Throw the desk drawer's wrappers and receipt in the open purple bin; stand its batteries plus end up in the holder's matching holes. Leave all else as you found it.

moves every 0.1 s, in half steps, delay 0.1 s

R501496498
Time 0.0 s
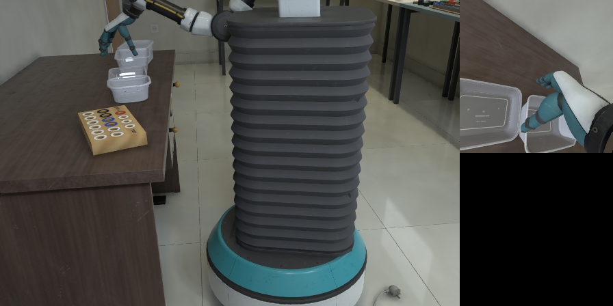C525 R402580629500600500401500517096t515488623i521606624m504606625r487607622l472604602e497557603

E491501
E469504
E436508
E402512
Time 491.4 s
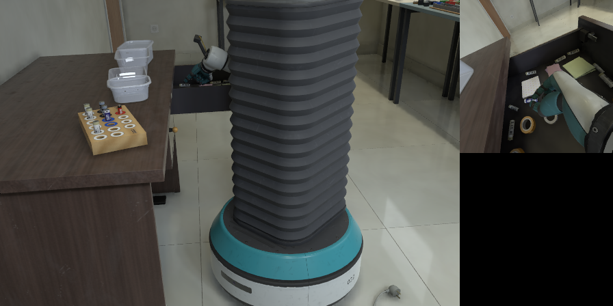C525 R453625692424564513524510596000t515537624i516556625m506544574r490540566l479539560e525530678

R503530551512454468500
R504520533509468476500
R504510518504480485500
R501502508
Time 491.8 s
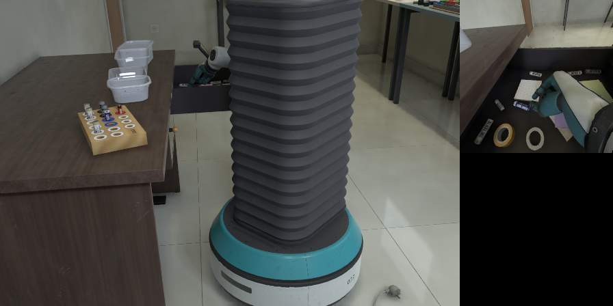C525 R455631699435576500501501600000t515537624i516556625m506544574r490540566l479539560e522527681

hold
hold
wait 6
R498496495
hold
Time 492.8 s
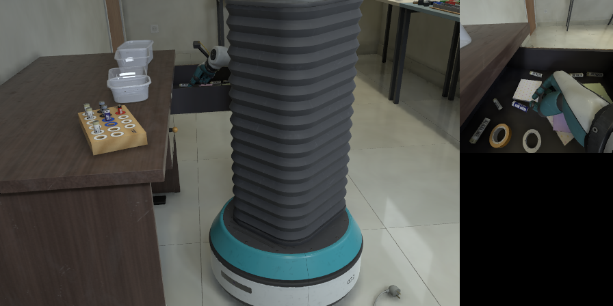C525 R455631700435576499500501600000t515537624i516556625m506544574r490540566l479539560e522526681

hold
hold
R483500492502500499500
R466504487504500498500
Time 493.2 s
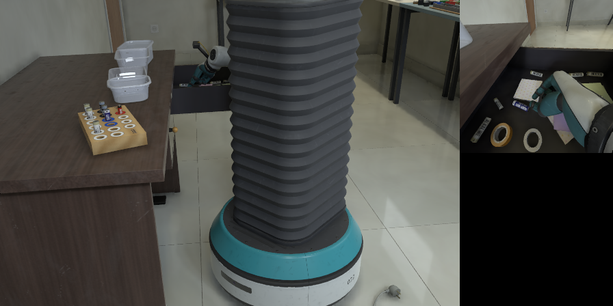C525 R454631699436576499500501600000t515537624i516556625m506544574r490540566l479539560e521527681

R457510482
R460512483
R467514486
R477514488
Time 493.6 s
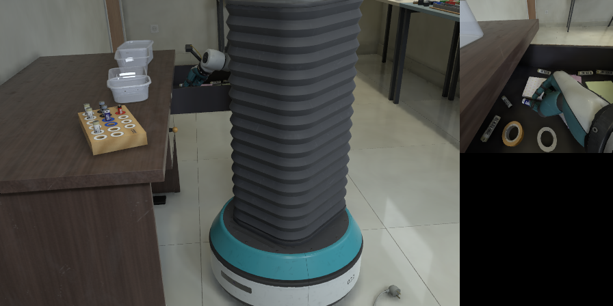C525 R446634696436577500500500600000t515537624i516556625m506544574r490540566l479539560e517532678

R489514494
R498512495
R505506498
R511502495i500501500
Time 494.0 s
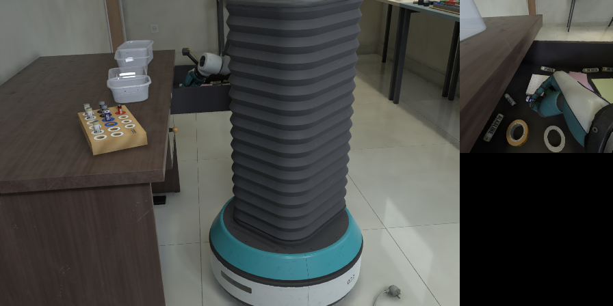C525 R445636696436577500500499600000t515537624i516556625m506544574r490540566l479539560e516534675

R518502496
R522500495500500500500
R522498495t499501500
R518498496t498501500i500499500
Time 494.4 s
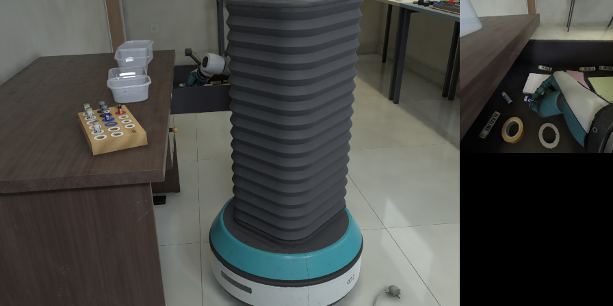C525 R448637695436576500500499600000t516536625i516558626m506544574r490540566l479539560e518534675

R512494497
R505488498i500498500
R502480499t498502500
R499472498t498502499
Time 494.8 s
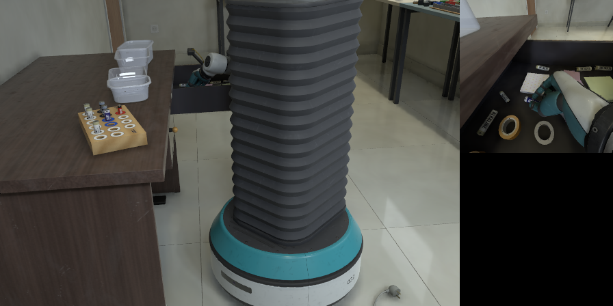C525 R449635696436577500500499600000t514538625i516556626m506544574r490540566l479539560e519533676

R501464497t500500499
R501464497t501499500
R501474497i500501500
hold
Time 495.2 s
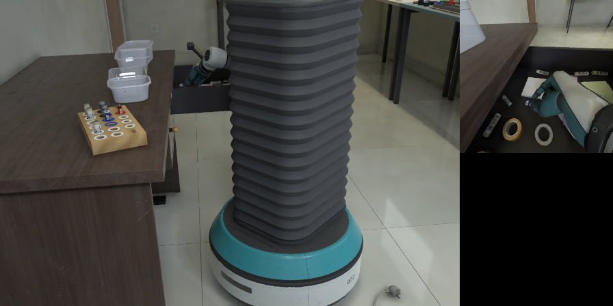C525 R449630695436577500500499600000t515537624i516556626m506544574r490540566l479539560e520528680

R499494498
hold
R499496498
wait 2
R504476485502496510500t500488500i499511500
R510452469505494520500t500477500i499523500
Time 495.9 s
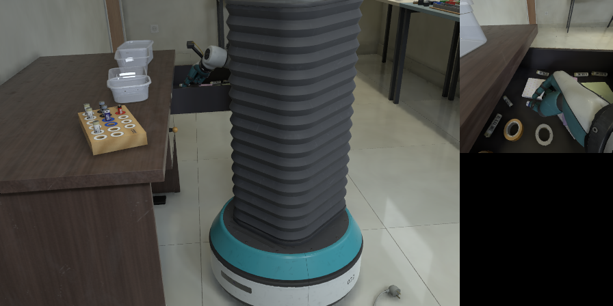C525 R449628695434575500499499600002t515534625i516559626m506544574r490540566l479539560e520527681

R517424451508490532500t500476500i499524500
R520406436508488542500
R516394423505482550500
R507392413500478555500
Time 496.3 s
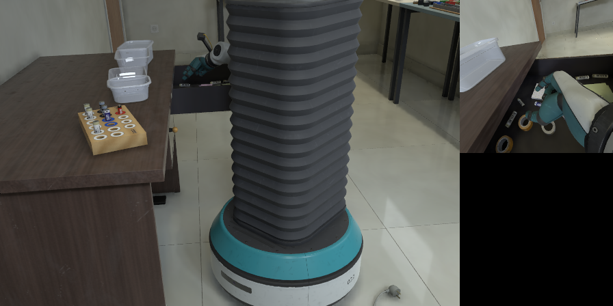C525 R452611683418557497492493599037t515511625i515583626m506544574r490540566l479539560e528523682

R489396406496472554500
R473402400493468553500
R460412395487464550500
R452418392484462547500
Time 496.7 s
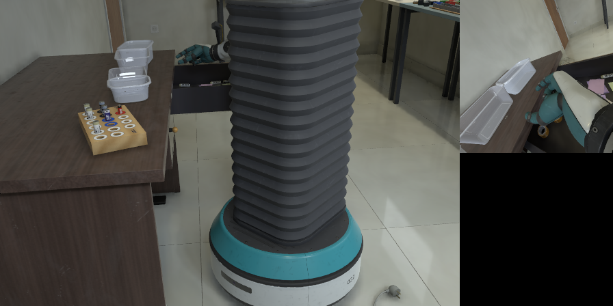C525 R447592664406525478475492597038t515510625i515583626m506544574r490540566l479539560e530522682

R446422390481460541500
R445424387480460539500
R445426387479458536500
R444428385478456534500
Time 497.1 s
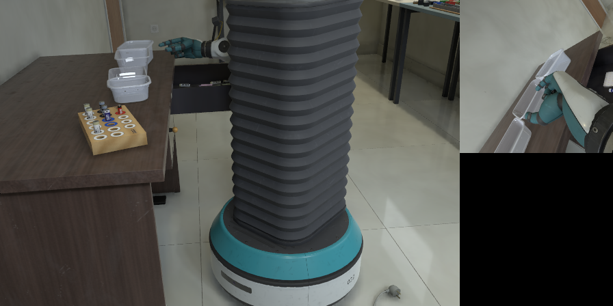C525 R437576642412496452452495588038t515510625i515583626m506544574r490540566l479539560e521525682

R446428384476454530500
R446428384477454526500
R447428381479454521500
R447428381480452520500
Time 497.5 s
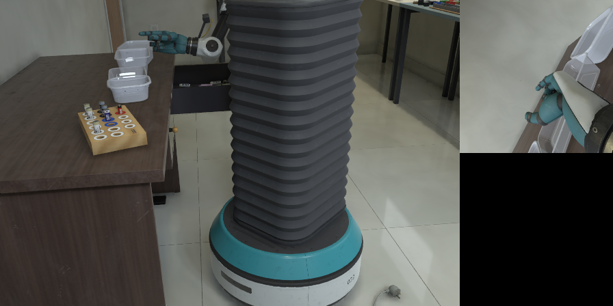C525 R426560616437470429426497567038t515510625i515583626m506544574r490540566l479539560e507528681

R449426382483452516500
R449424382486450513500
R450422378492450510500
R452422379497452508500
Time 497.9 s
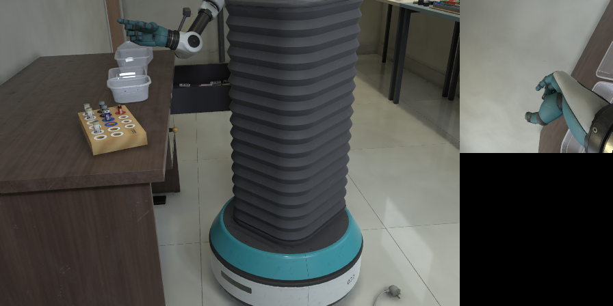C525 R417545593466459416408494540038t515510625i515583626m506544574r490540566l479539560e490529678

R456422384502454505500
R461426393506458504500
R467434407508466503500
R475448426510474502500
